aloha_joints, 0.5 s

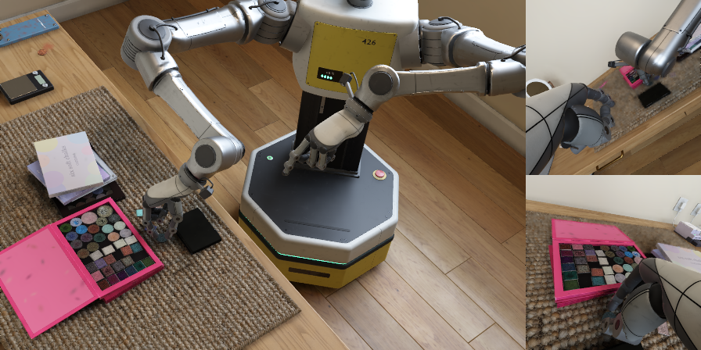R joints 90 66 -94 104 65 -92 149, 719 -375 23, 28 4 -96, 9 -100 -1, 5, tips 16 36 134, 17 65 135, 7 47 80, -11 43 71. L joints 111 52 -86 119 72 -48 63, 596 -61 184, 12 -12 -99, -71 68 -17, 0, tips 27 -85 102, 31 -119 131, 6 -44 71, -10 -41 63. Torso joints 445. Camera 1711 -99 1319, -68 -4 -73, -14 99 8
[1.939, 0.907, -1.506, 2.083, 1.261, -0.834, 1.097, 0.00, 0.027, -0.085, 0.102, 0.031, -0.119, 0.131, 0.006, -0.044, 0.071, -0.010, -0.041, 0.063, 1.568, 1.147, -1.635, 1.812, 1.128, -1.612, 2.592, 0.04, 0.016, 0.036, 0.134, 0.017, 0.065, 0.135, 0.007, 0.047, 0.080, -0.011, 0.043, 0.071, 0.445]

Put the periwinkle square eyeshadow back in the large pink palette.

[1.939, 0.907, -1.506, 2.083, 1.261, -0.834, 1.097, 0.00, 0.027, -0.085, 0.103, 0.031, -0.119, 0.131, 0.006, -0.044, 0.070, -0.010, -0.041, 0.063, 1.578, 1.151, -1.627, 1.812, 1.139, -1.623, 2.582, 0.04, 0.017, 0.036, 0.134, 0.017, 0.065, 0.135, 0.007, 0.047, 0.080, -0.011, 0.043, 0.071, 0.445]
